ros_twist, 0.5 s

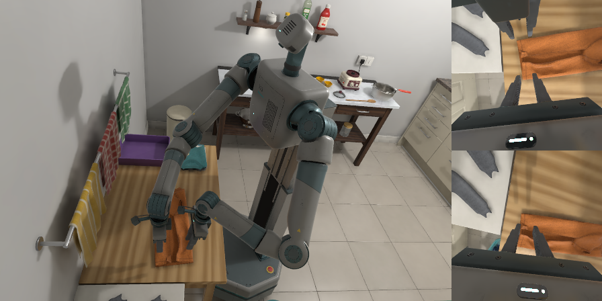R 628 172 132, 0 0 -100, -26 -97 0, 34. L 512 204 132, 20 -6 -98, -26 -97 0, 32. Base. Camera 811 823 1238, -41 -64 -65, -89 43 13

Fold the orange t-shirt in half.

right_twist: {linear: {x: -0.001, y: -0.001, z: -0.043}, angular: {x: 0.00, y: 0.00, z: 0.00}}
right_gripper: {position: 0.034}
left_twist: {linear: {x: 0.001, y: 0.000, z: -0.044}, angular: {x: 0.00, y: 0.00, z: 0.00}}
left_gripper: {position: 0.032}
cmd_vel: {linear: {x: 0.000, y: 0.000}, angular: {z: 0.000}}
